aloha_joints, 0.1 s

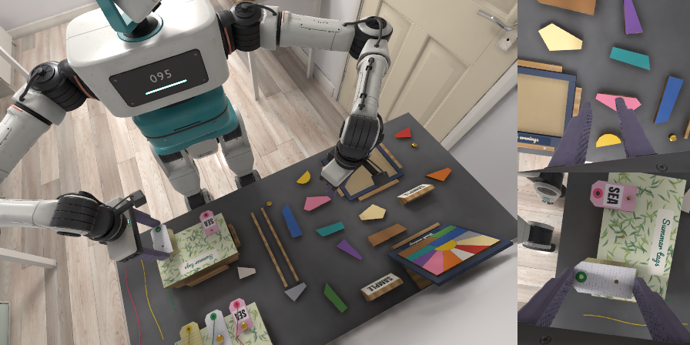R joints 80 50 -78 115 -89 89 150, 407 -170 931, -2 15 -99, 100 7 -1, 85. L joints 80 62 -79 103 86 -93 61, 453 327 917, 0 -1 -100, 36 -93 1, 34. Torso joints 361. Base. Camera 680 73 1598, -47 10 -88, 36 93 -9
[1.396, 1.086, -1.381, 1.794, 1.503, -1.615, 1.069, 0.27, 1.396, 0.881, -1.355, 2.004, -1.554, 1.558, 2.614, 0.66, 0.361, 0.000, 0.000, 0.000]

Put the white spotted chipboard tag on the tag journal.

[1.385, 1.214, -1.394, 1.775, 1.505, -1.587, 0.909, 0.27, 1.398, 0.856, -1.356, 2.001, -1.559, 1.557, 2.637, 0.64, 0.360, 0.000, 0.000, 0.000]
